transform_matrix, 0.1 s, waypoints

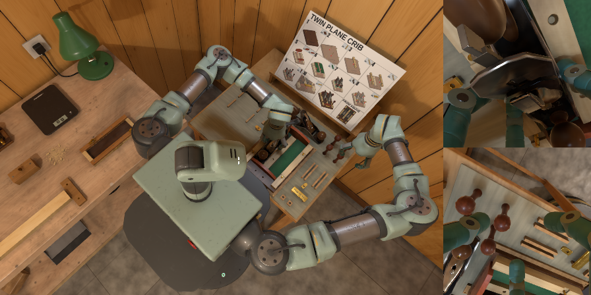R 578 -249 144, 0 0 -100, -100 1 0, 61, tips 0 -38 147, 33 19 147, -33 19 147. L 446 37 60, 1 -1 -100, 1 -100 1, 33, tips 0 50 148, 8 -8 147, -9 -8 148. Base. Camera -53 -159 1153, 28 27 -92, 70 -72 0
right matrix: -0.010 -1.000 -0.002 0.578 -1.000 0.010 0.004 -0.249 -0.004 0.002 -1.000 0.144; gripper: 0.061; thumb: 0.000 -0.038 0.147; index: 0.033 0.019 0.147; middle: -0.033 0.019 0.147
left matrix: 1.000 0.014 0.013 0.446 0.014 -1.000 -0.015 0.037 0.013 0.015 -1.000 0.060; gripper: 0.033; thumb: 0.000 0.050 0.148; index: 0.008 -0.008 0.147; middle: -0.009 -0.008 0.148
base: 0.000 0.000 0.000

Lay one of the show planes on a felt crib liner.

right matrix: -0.008 -1.000 0.001 0.578 -1.000 0.008 -0.001 -0.249 0.001 -0.001 -1.000 0.144; thumb: 0.000 -0.039 0.146
left matrix: 1.000 0.005 0.008 0.447 0.005 -0.999 -0.032 0.037 0.008 0.032 -0.999 0.063; gripper: 0.027; thumb: 0.000 0.065 0.147; index: 0.017 -0.013 0.146; middle: -0.018 -0.013 0.147
